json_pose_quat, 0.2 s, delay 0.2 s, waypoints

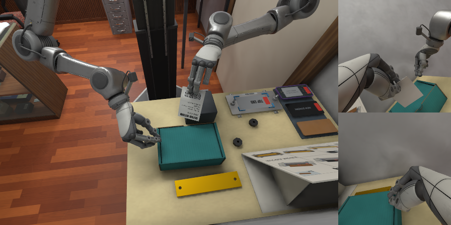R 578 -119 925, 28 68 -67, 92 -38 0, 0, tips 18 45 133, 26 55 136, 6 53 135, -11 45 65. L 478 31 1004, 53 -33 -78, -64 46 -62, 0, tips 17 -43 133, 25 -56 134, 6 -55 134, -11 -47 60. Base. Camera 810 -116 1423, -54 10 -84, 22 98 -2
{"right": {"position": [0.578, -0.119, 0.925], "rotation": [0.226, -0.760, -0.508, -0.336], "gripper": 0.000, "thumb": [0.018, 0.045, 0.133], "index": [0.026, 0.055, 0.136], "middle": [0.006, 0.053, 0.135], "ring": [-0.011, 0.045, 0.065]}, "left": {"position": [0.478, 0.031, 1.004], "rotation": [0.168, -0.438, 0.836, -0.283], "gripper": 0.000, "thumb": [0.017, -0.043, 0.133], "index": [0.025, -0.056, 0.134], "middle": [0.006, -0.055, 0.134], "ring": [-0.011, -0.047, 0.060]}, "base": [0.000, 0.000, 0.000]}

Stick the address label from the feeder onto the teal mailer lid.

{"right": {"position": [0.577, -0.119, 0.925], "thumb": [0.018, 0.047, 0.133], "index": [0.025, 0.052, 0.135]}, "left": {"position": [0.500, 0.017, 1.006], "rotation": [0.140, -0.365, 0.873, -0.293], "thumb": [0.015, -0.056, 0.129], "index": [0.024, -0.049, 0.131], "middle": [0.006, -0.050, 0.131]}}
